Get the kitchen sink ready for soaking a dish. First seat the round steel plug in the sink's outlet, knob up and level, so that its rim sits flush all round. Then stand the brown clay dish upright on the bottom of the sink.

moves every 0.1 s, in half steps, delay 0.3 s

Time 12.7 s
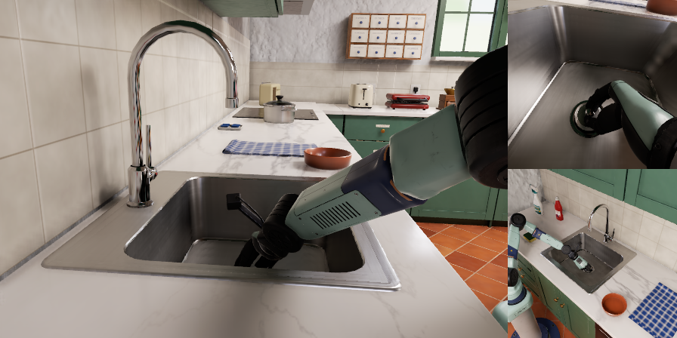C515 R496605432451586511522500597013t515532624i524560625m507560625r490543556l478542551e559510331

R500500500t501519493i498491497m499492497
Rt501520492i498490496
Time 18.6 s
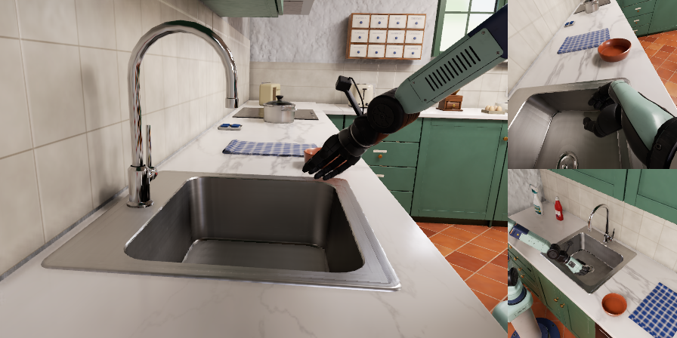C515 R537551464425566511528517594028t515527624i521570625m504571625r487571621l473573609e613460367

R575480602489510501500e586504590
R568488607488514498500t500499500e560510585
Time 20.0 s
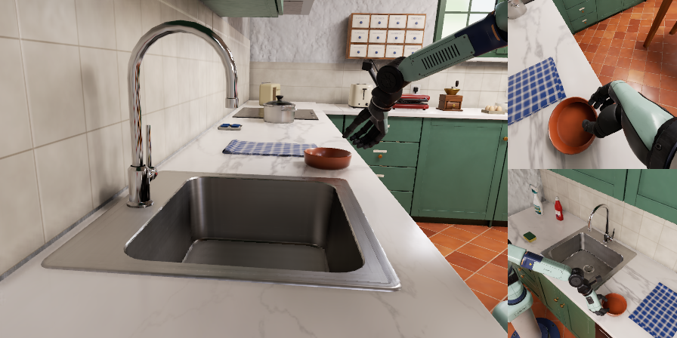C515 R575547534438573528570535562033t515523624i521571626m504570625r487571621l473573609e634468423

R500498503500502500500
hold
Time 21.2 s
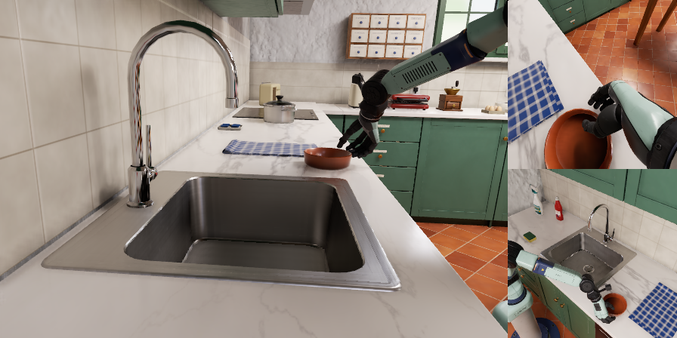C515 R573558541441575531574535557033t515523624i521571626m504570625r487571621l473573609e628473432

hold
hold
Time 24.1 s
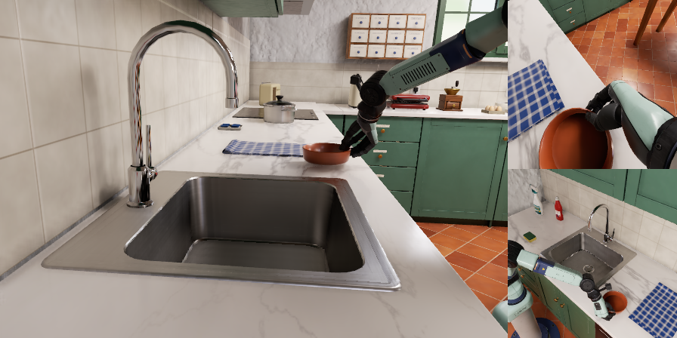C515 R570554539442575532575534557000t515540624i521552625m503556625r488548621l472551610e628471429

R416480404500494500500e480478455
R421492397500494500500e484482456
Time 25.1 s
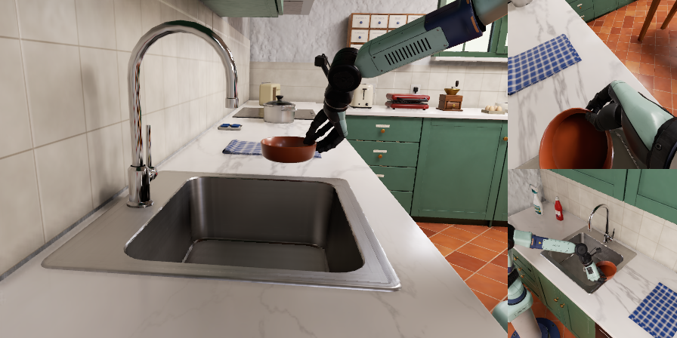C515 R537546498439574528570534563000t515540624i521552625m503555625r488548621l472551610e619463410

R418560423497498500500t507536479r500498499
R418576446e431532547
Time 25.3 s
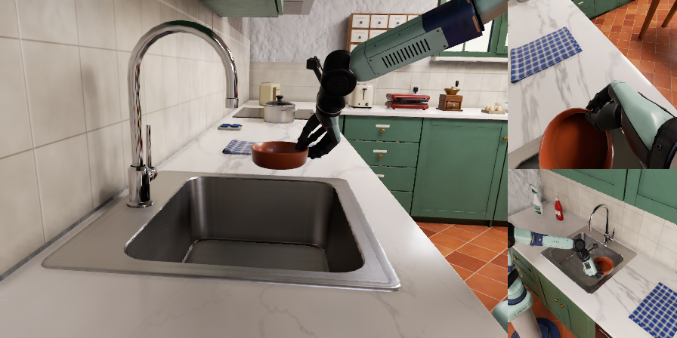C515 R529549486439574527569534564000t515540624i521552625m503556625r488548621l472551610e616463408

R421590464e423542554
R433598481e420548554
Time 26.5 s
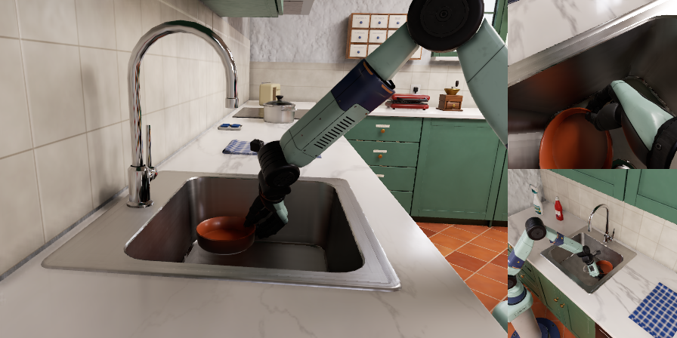C515 R501597472439575525569535564000t515540624i521552625m503556625r487548621l472551610e568483403

R502514501
hold
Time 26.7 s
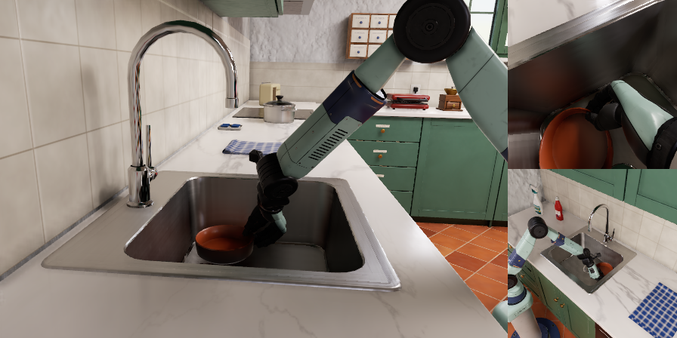C515 R500601472439575526569535564000t515540624i521552625m503556625r487548621l472551610e565485401

Ri498475486
hold
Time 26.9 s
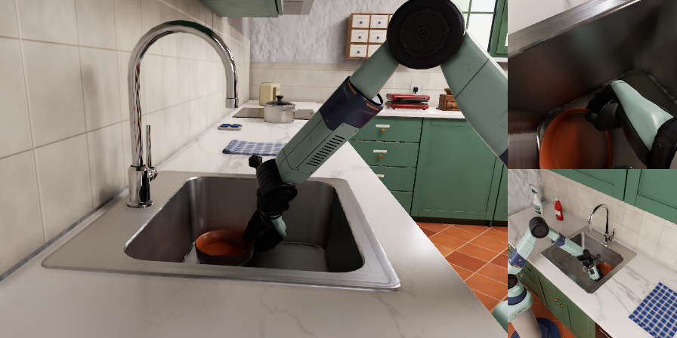C515 R500603472438574526569534564000t515540624i521552626m503555625r487548621l472551610e564486400

hold
Rt504525488i499484492m501493497r500499500
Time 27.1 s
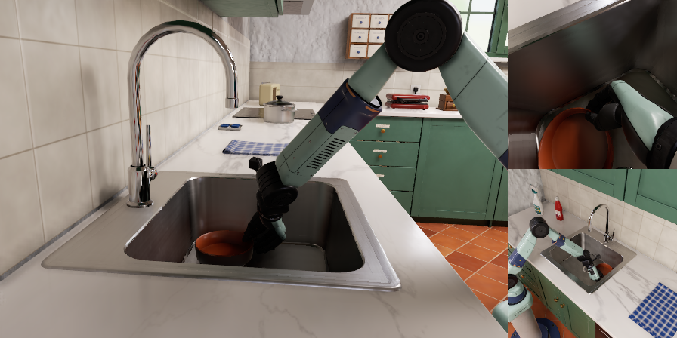C515 R500604472438574526569534564000t515540624i521552625m503555625r488548621l472551610e564486400

Rt501506498i500496499m500498500r500499500
R500502500t500499500i501502500m500502500r500502500l500502500
Rt501497500i502503500m500504500r500505500l500504500
Rt500495500i501509500m500507500r500510500l500507500
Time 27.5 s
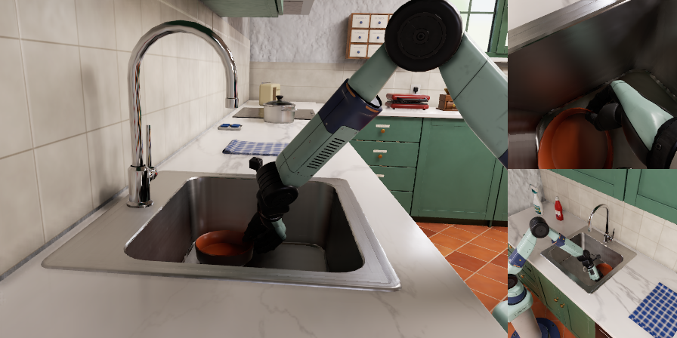C515 R500604473438574526569534564000t515539624i518552625m504555625r487548621l472551610e564486400

Rt500486500i500515499m500514500r500519501l500519500
Rt500488500i500513500m500509500
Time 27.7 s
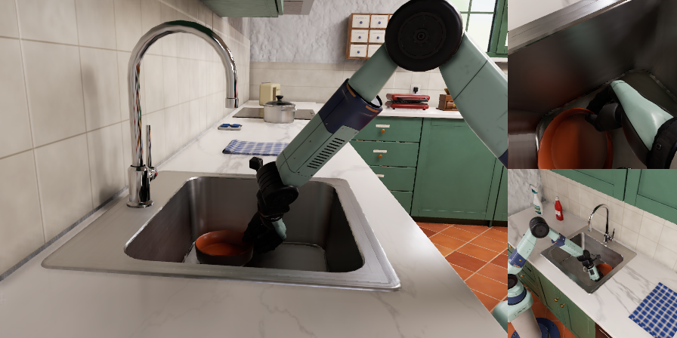C515 R500604472438574526569535564002t515537624i520553626m503556625r487548621l472551610e564486400

Rt500493500i500507500
Rt500499500
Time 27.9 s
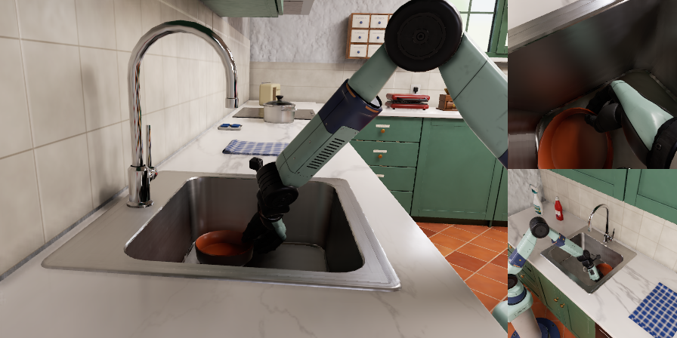C515 R500604472438574526569535564012t515534624i521559625m504561625r487556621l472557610e564486400

hold
hold
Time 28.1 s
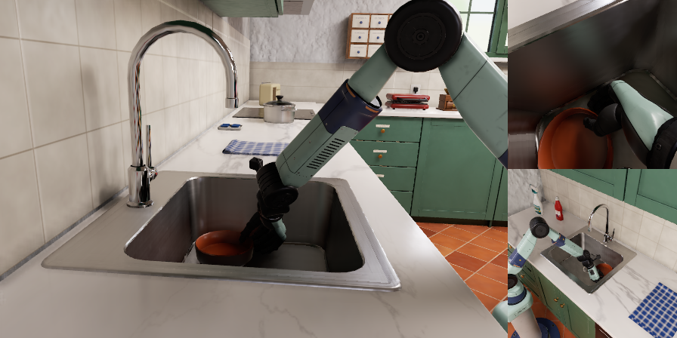C515 R500604472438574526569535564029t515525624i521568625m504569625r487568622l472570610e564486400

hold
R501484498t500491500i500509500m500509500r500509500l501509500e503494487
R503464497500502500500t500482500i500518500m500518500r500513500l500518500e510484478
R505438491i500515500r500513500l500515499e523468462
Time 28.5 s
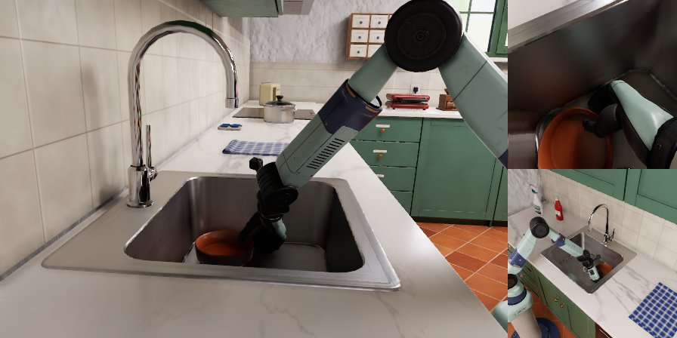C515 R500604472438574526569535564029t515525624i521569625m504569625r487569622l472571610e564486400

R510418485502502501500t500491500r500510500e535458451
R517402473503502503500e544452433
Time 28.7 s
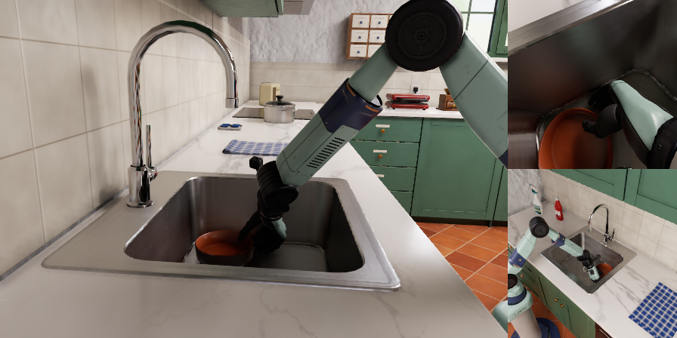C515 R500602472438574526569535564040t515520624i521575625m504574625r487574622l472578610e564486399

R523396465505502504500e555448429
R530396457506502505500
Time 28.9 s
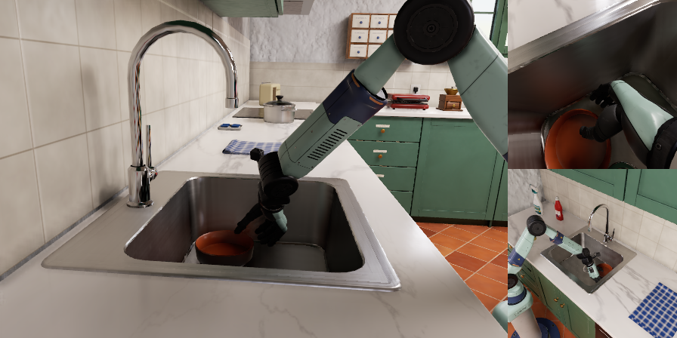C515 R501594471438574527569535563063t515508624i521586625m503586625r487584622l473586610e567481394

R535398454508502506500l500503499
R539400455508502506500
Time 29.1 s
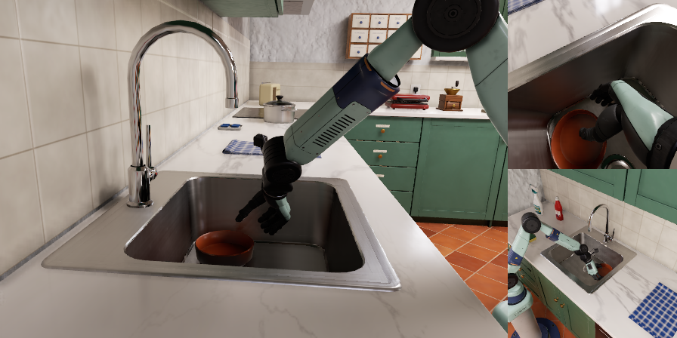C515 R503585468438573528569535564064t515507624i521586625m504586625r487587622l473585610e572477387

R544402458511502506500
R546408478513500503500
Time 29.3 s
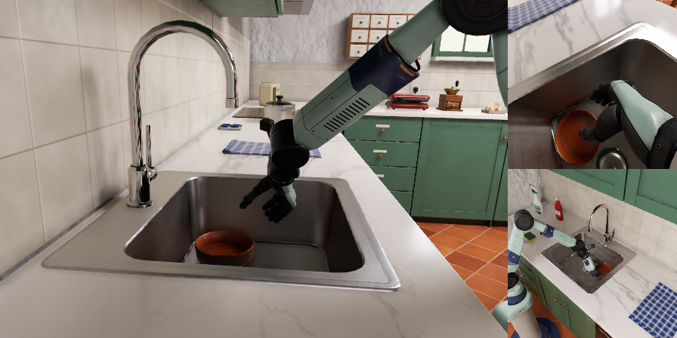C515 R505577465437572530569534564064t515507624i521586625m504586625r487587622l473585610e575474384

R543414494513498500500l499503499
R536432503511498496500
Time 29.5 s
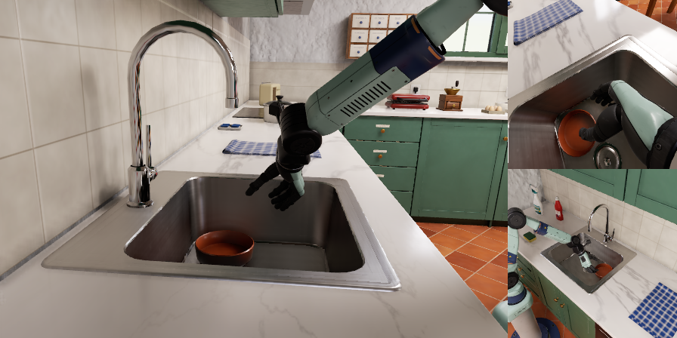C515 R510566460435569533568534564064t515507624i521586625m504586625r487587622l474585610e588467378

R527450499509500495500
R514474496
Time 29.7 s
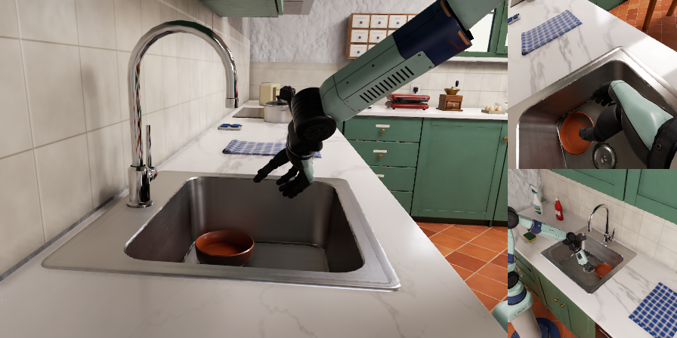C515 R514558459435567535568531566064t515507624i521586625m504586625r487587622l473585610e595463376

R505488497
R500498500
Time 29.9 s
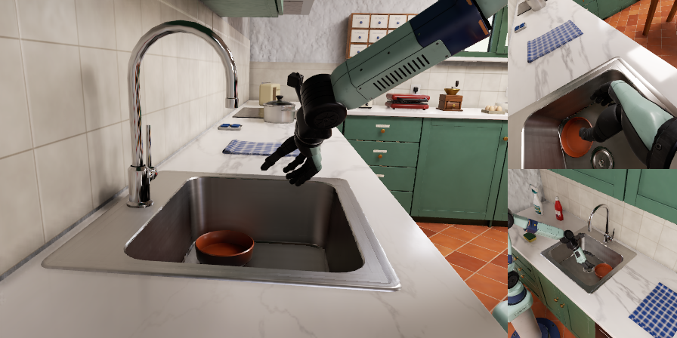C515 R516553459435567536568529567064t515507624i521586625m504586625r487587622l473585610e599462376

hold
hold
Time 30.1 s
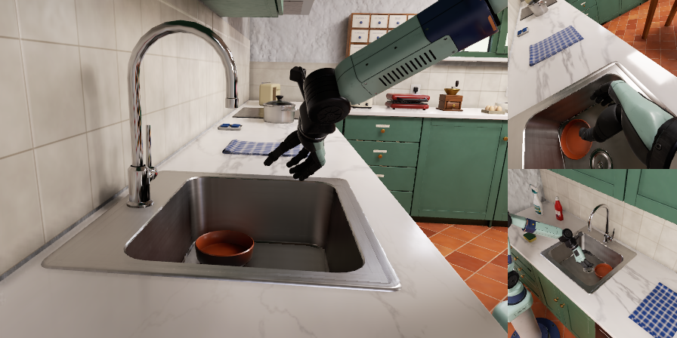C515 R518551459436567538569527568064t515507624i521586625m504586625r487587622l473585610e602461376

hold
hold
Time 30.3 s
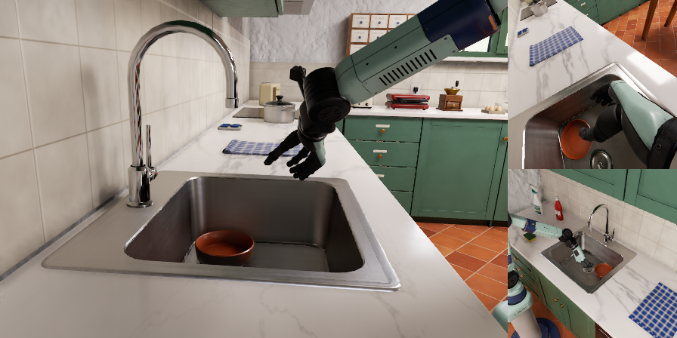C515 R518551459436567538569527567064t515507624i521586625m504586625r487587622l473585610e601461376

hold
hold
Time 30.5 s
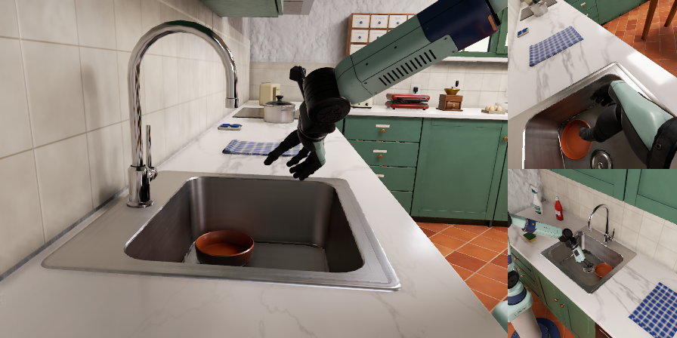C515 R518551459436567538569527567064t515507624i521586625m504586625r487587622l473585610e601461376

hold
hold
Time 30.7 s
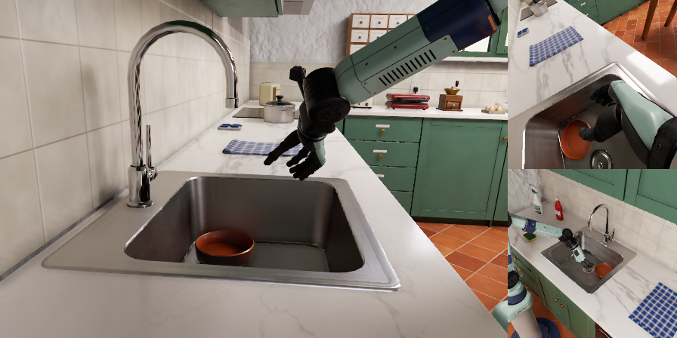C515 R518551459436567538569527567064t515507624i521586625m504586625r487587622l473585610e601461376

hold
hold
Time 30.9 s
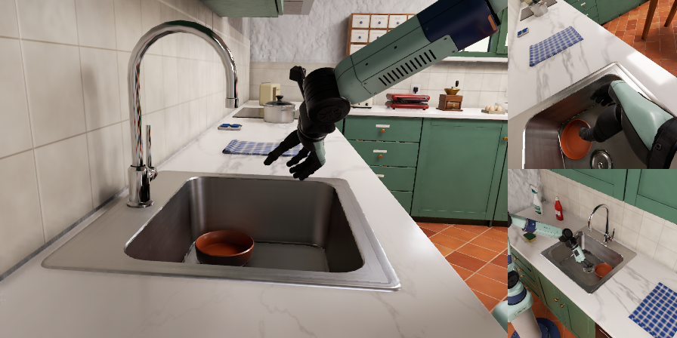C515 R518551459436567538569527567064t515507624i521586625m504586625r487587622l473585610e601461376

done
